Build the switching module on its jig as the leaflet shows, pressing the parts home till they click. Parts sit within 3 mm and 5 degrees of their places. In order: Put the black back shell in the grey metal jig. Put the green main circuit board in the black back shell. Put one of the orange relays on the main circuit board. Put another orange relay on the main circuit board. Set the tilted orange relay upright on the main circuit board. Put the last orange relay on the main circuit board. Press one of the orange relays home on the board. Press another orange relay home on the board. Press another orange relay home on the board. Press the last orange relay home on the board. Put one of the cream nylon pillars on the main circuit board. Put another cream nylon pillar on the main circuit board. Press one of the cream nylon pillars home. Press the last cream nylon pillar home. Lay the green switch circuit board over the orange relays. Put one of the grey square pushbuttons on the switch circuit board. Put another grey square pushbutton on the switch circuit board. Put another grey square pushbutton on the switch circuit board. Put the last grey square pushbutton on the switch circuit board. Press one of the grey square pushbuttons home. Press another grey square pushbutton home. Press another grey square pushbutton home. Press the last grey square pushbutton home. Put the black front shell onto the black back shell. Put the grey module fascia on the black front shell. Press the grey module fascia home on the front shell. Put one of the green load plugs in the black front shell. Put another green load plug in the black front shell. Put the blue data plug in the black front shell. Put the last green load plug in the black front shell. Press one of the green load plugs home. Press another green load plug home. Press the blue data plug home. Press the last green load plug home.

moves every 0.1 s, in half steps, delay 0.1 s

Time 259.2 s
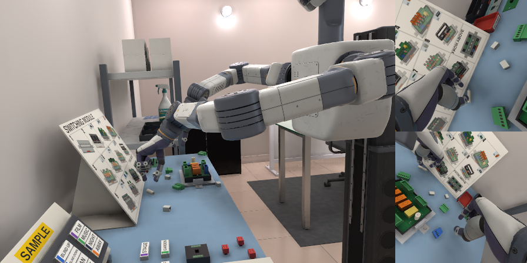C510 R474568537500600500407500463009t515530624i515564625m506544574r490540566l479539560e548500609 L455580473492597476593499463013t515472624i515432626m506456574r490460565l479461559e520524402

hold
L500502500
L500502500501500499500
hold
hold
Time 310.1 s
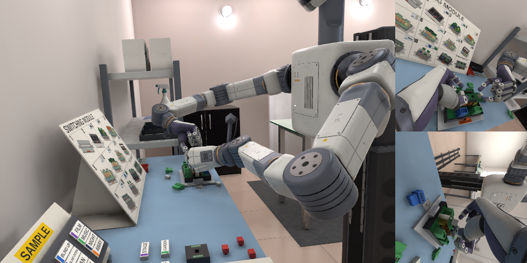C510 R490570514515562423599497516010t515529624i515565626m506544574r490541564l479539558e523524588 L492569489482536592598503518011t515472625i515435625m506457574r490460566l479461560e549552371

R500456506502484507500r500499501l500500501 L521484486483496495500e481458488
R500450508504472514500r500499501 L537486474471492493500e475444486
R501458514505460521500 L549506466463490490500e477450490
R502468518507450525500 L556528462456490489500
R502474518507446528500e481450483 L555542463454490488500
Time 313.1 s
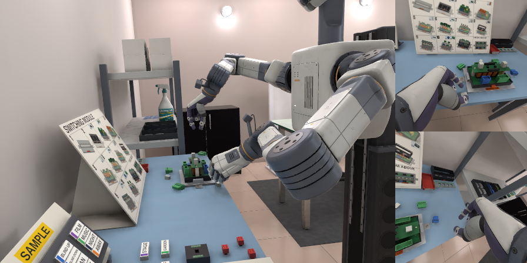C510 R494551540500600500421500561010t515529624i515565626m506544575r490540566l478539560e541490603 L510582476481577561596501529011t515471625i515435625m506457574r490460566l479461560e542543372

L501516501501500499500
L501522499
L501524499
L500524500
L500520500
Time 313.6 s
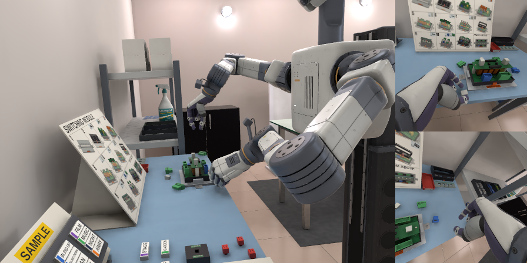C510 R494551540500600500421500561010t515529624i515565626m506544575r490540566l478539560e541490603 L511587476481577561596500529011t515471625i515435625m506457574r490460566l479461560e544546371

L500514500
hold
hold
hold
Lt500494500i500505500
hold
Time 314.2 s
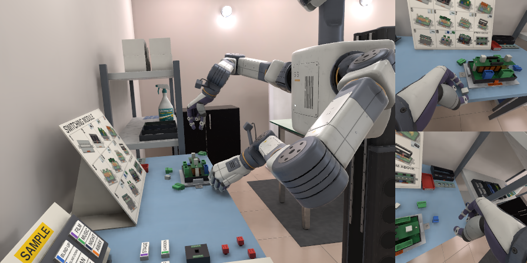C510 R494551540500600500421500561010t515529624i515565626m506544575r490540566l478539560e541490603 L511589476481576562596500529011t515471625i515435625m506457574r490460566l479461560e544547371

Lt500499500
Li501506500
Li501505500
Li501506500
Li500506500
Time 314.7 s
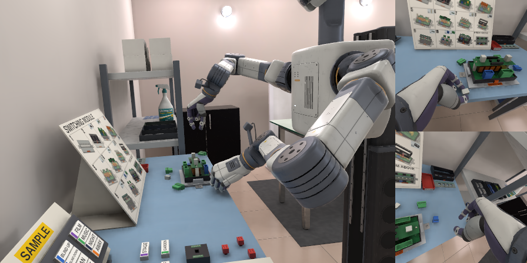C510 R494551540500600500421500561010t515529624i515565626m506544575r490540566l478539560e541490603 L511589476481576562596500529007t515471625i516443626m506456574r490460566l479461560e544547371

Li500506500
Lt500494498i500504498
Lt501487497i502509496m500500498r500500498l500499498
Lt501481495i502512494m500500497r500500497l501500497
Lt501487497i501506497m500500497l501499497
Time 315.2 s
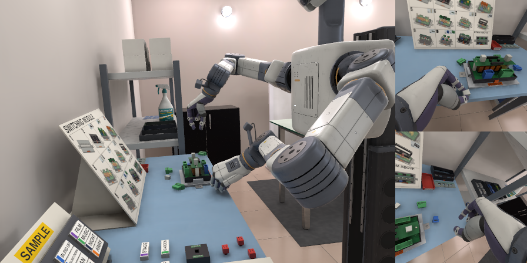C510 R494551540500600500421500561010t515529624i515565626m506544575r490540566l478539560e541490603 L511589476481577562596500529004t515471625i517448626m506456572r490460564l478461558e544547372

L500488500500502503500t501488497i501505497m500500497r500500497l501499497
L496464502502508507500t502487496i502508496m500500497r500500497e492474490
L493446505504518514500t502490497i502507497m500500497l500500498e493460481
L493446507503530524500t501493498i501508497m500500497r500500497l500500498
L490454508502540531500m500500497l500500498
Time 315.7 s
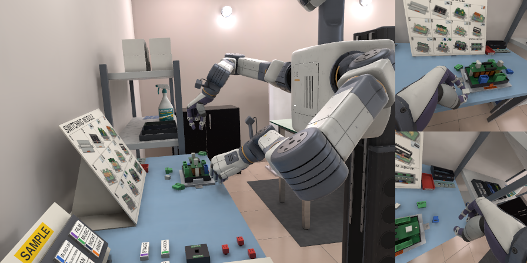C510 R494551540500600500421500561010t515529624i515565626m506544575r490540566l478539560e541490603 L510580477481574565598510517003t515468624i517445626m506456568r490460560l479460554e544541368

L488462511502544537500i501510496m500500497r500499497l500499498
L488468511499544540500t501492498i501509497m500500497l500499498
L489472512498544541500t502490497i502511496e513478477
L489474512496542543500t502491498i502508497m500499498r500499499e510482482
L489478512496540543500t502490497i502510496m500499498l500499499e512494487
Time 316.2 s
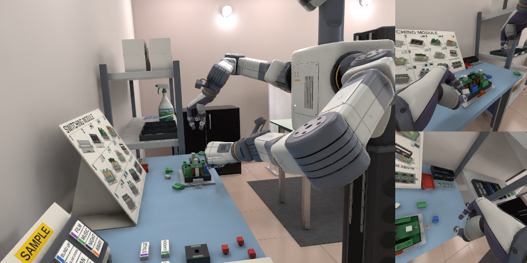C510 R494551540500600500421500561010t515529624i515565626m506544575r490540566l478539560e541490603 L507572480483569570588543479003t515469624i517445625m506456564r490459557l478459552e548534361

L489478512495540544500t502488497i502512496r499499499e512502489
L489480512494540546500t502490498i501510497r499499499e512510492
L489482512494540546500t501488497i501512496e515524498
L489484512494538546500t502487496i502514494r500499499e519540503
L492486512492534544500t502485495i503515493
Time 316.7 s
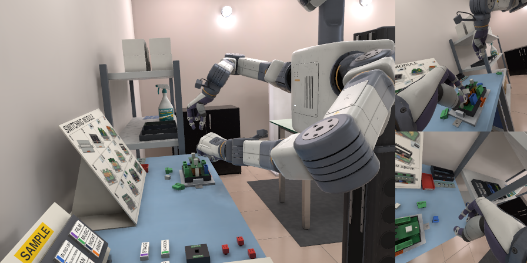C510 R494551540500600500421500561010t515529624i515565626m506544575r490540566l478539560e541490603 L504567483481567572556568452003t515468624i516445626m506455563r490458556l478458551e550536360

L492488512492532541500t502483495i503517493
L491488510492530541500i502516493
L492490509492530541500
L491490510492532541500t503483495
L491490513492534544500
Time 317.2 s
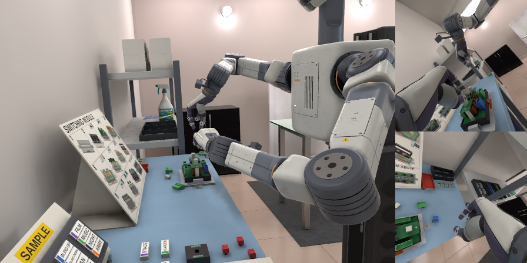C510 R494551540500600500421500561010t515529624i515565626m506544575r490540566l478539560e541490603 L501563486476565572506575435003t515468624i516446625m506455563r490457556l478458551e555554366

L491488513491534546500
L491490513490536547500
L489490512488538546500t502486496i502514495
L489492512488538546500t502491498i502509497
L488492513488538546500t501493498i501507497
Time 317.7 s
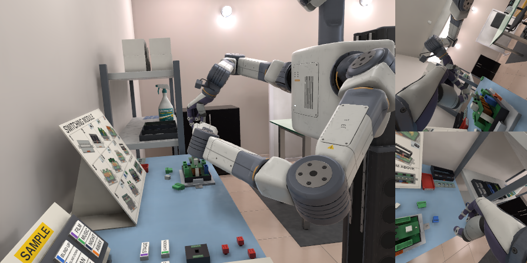C510 R494551540500600500421500561010t515529624i515565626m506544575r490540566l478539560e541490603 L499561489474562574460563433003t515468624i516445626m506455563r490457556l478458551e550556374

L488494513488538543500
L488496513488540543500m500500501
L488498513486540542500r500500501
L487500515486542539500
L484502515486544539500t501491498i501508498
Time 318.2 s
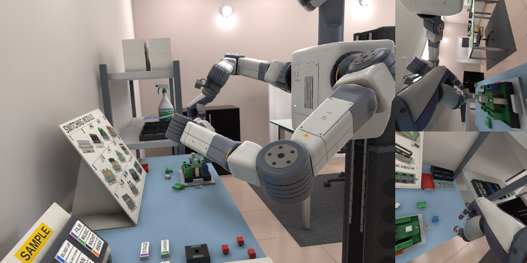C510 R494551540500600500421500561010t515529624i515565626m506544575r490540566l478539560e541490603 L495560493478560576416528453004t515469624i516445625m507455563r490457556l478458551e535549386

L484510515486546536500t501492498
L485516513487544532500t502491498i502510497
L488528513490538523500t501493498i501508497
L490544508491528516500
L494544503495516509500
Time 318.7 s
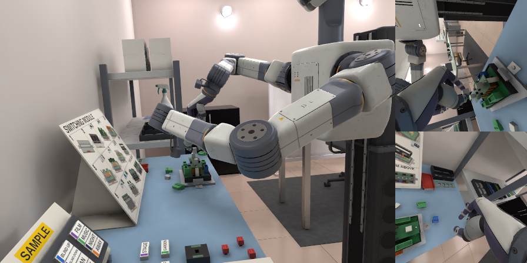C510 R494551540500600500421500561010t515529624i515565626m506544575r490540566l478539560e541490603 L492566496490564576401502485004t515469624i516445625m507455564r490457557l478458551e526542400

L499524501497506503500
hold
hold
hold
L501500501503498500500
L503502503506498497500
